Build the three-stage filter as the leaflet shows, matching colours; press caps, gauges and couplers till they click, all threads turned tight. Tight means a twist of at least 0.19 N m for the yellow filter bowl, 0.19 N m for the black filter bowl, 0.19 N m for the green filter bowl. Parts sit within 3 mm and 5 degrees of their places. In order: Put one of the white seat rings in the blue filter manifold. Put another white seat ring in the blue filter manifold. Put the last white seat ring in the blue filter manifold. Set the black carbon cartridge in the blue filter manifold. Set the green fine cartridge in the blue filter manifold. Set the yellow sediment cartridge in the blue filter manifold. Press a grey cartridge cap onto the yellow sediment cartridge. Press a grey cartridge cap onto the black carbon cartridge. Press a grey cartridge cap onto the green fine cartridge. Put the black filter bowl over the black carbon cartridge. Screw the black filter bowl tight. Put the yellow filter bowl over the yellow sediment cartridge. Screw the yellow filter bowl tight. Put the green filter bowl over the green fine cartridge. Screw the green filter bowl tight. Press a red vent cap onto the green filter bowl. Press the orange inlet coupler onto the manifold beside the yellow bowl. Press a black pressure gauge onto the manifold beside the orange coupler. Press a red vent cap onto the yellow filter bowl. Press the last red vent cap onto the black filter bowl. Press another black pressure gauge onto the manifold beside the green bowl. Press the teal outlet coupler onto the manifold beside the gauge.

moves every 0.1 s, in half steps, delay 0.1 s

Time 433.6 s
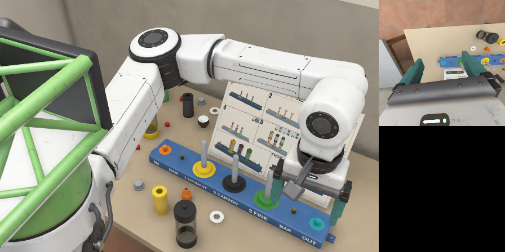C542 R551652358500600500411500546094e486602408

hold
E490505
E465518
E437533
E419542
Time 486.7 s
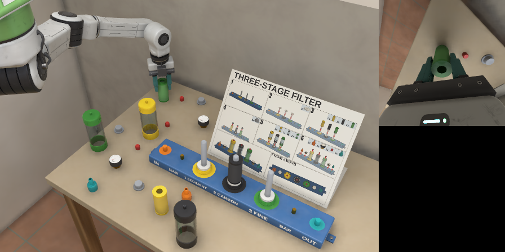C542 R471736563499600500598501518041e405646523

R511432480e484452512
R523418462e486446512
R537420442e498450510
R545432429e505458506
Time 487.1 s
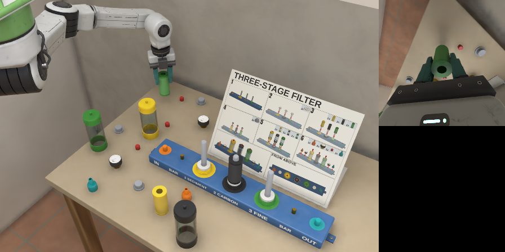C542 R474721558500600501598500518041e403636525

R550446420e514470504
R553458414e527474503
R556468409e533480501
R556474409e540482500
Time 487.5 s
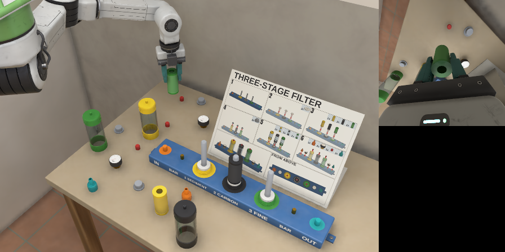C542 R485711540500600500598500518041e408630526

R556478409e548486498
R557480408e554490495
R557478408e557492493
R556480409e560494490
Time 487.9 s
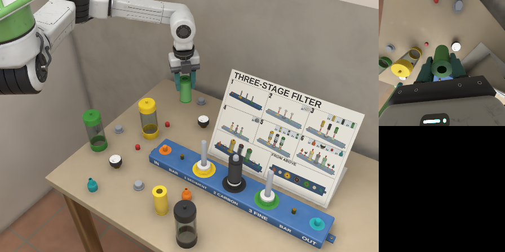C542 R497706521499600500598500518041e419627525

R556480409e563492487
R557482408e568494483
R557482408e572490480
R557480408
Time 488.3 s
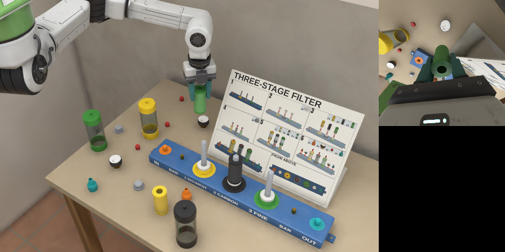C542 R509702501499600500598500518041e434625522

R557480408
R556480409499500498500
R555480407e573494463
R556480409e578488456
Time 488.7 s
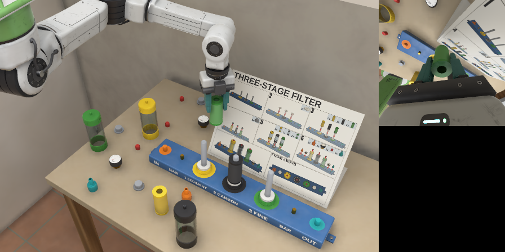C542 R521698482500600500598500518041e449625515

R557480408
R556482409
R556480409
R557482408e574488436
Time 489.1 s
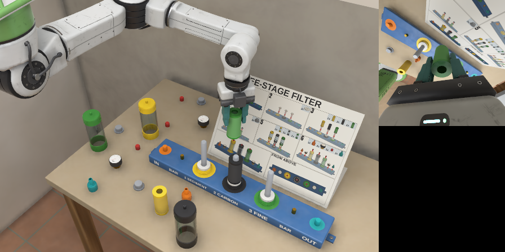C542 R533694462500600500598500518041e466624503

R557482408
R557484408
R556488409
R553496414
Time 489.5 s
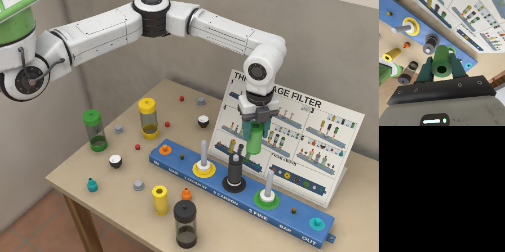C542 R546691443500600500598500518041e480623487

R539506435e540502436
R523514459
R511510482
R503506495
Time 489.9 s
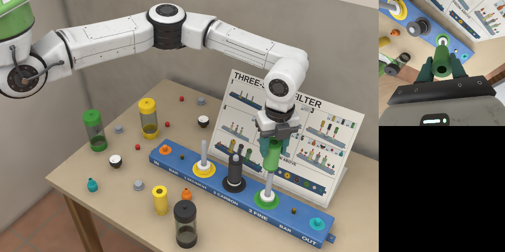C542 R553692430500600500598500518041e486624477

hold
hold
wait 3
R500512500
R498524501
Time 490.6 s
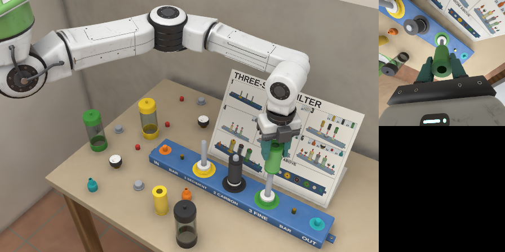C542 R553693430500600500598500518041e486624477

R498526501
R501524502
R500538500
R500554500
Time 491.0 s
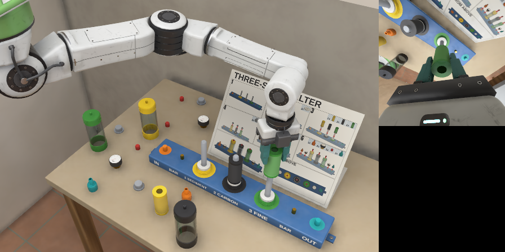C542 R553699430500600500598500518041e486629477

R500568500
R500576500e501538486
R499572498e502534485
R499560498502500499500e501532486
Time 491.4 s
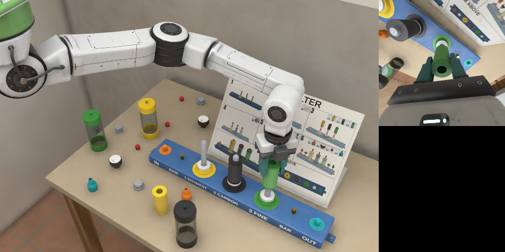C542 R553713430500600500598500518041e486636474

R498544501e501522492
R501524502
R500510500
hold
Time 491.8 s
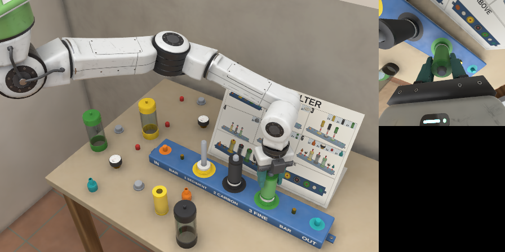C542 R553722430500600500598500518041e486640473

hold
R500500500500500500515
hold
hold
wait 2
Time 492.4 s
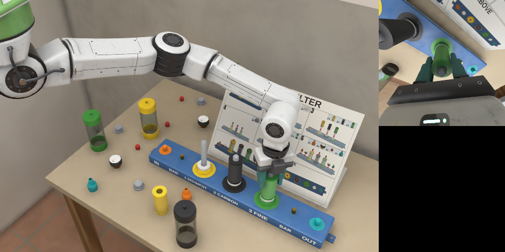C542 R553722430500600500598500518052e486640473

hold
hold
hold
R499482498
R499460498
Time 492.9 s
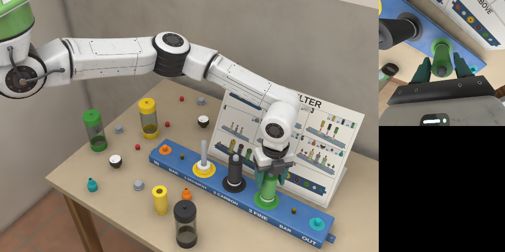C542 R553721430500600500598500518056e486639473

R497434500
R487420501500500500510
R460432500e486454542
R431458499
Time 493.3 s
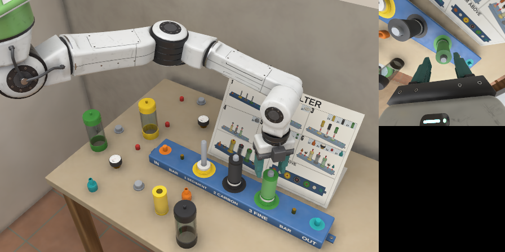C542 R550706430501600500598499518056e485631479

R409488499
R401508499
R397522497
R397526497e463510543
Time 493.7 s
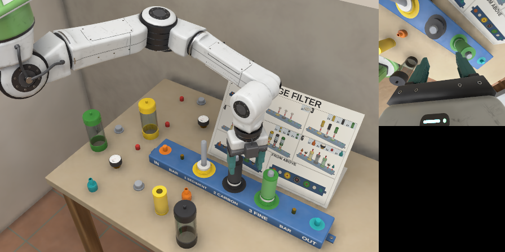C542 R530706430501600500598499518066e477630491

R397528497e465506539
R398528499e465508536
R398528499e465516533
R400526497e465514533
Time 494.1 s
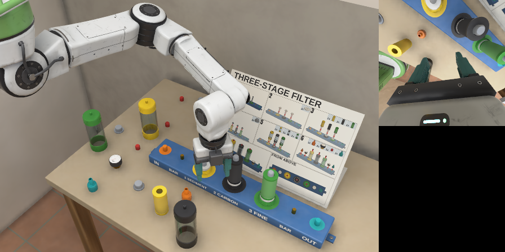C542 R508713430501600500598499518066e469632499

R400524497e467514529
R401524499e469516525
R401526499500500503500e470518521
R408524498e473518518
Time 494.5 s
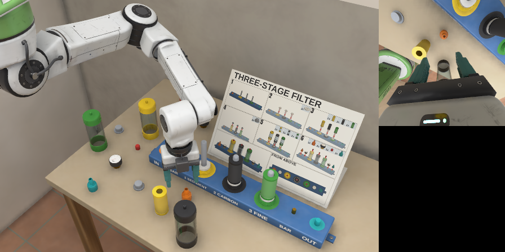C542 R486718429500600500598500518066e462636505

R428518499e481514511
R452512499
R475506498
hold
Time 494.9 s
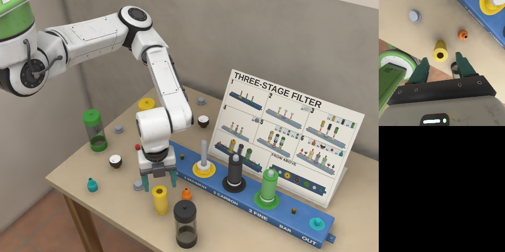C542 R475721429500600500598500518066e459638506

hold
hold
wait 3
R500514500
R500532500
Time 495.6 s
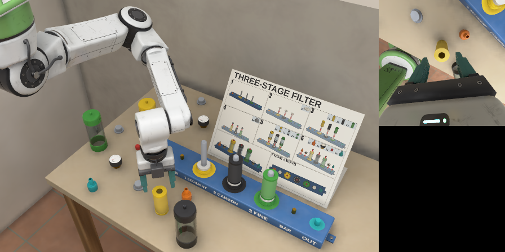C542 R475721429500600500598500518066e459639506

R500548500
R500556500
R500554500
R500540500
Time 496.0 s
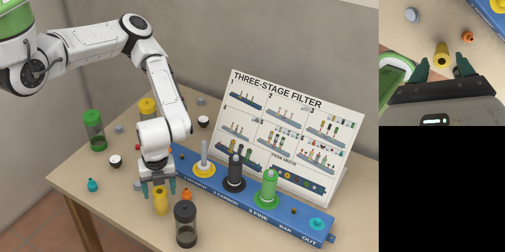C542 R475732429500600500598500518066e458646505

R500522500
hold
hold
R500498500500500500472
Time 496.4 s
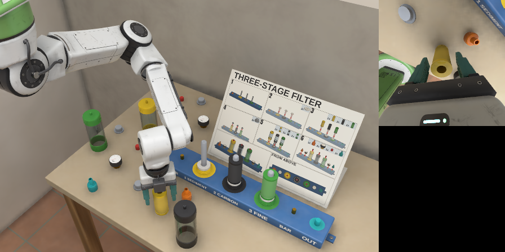C542 R475736429500600500598500518066e457648504

hold
hold
hold
hold
hold
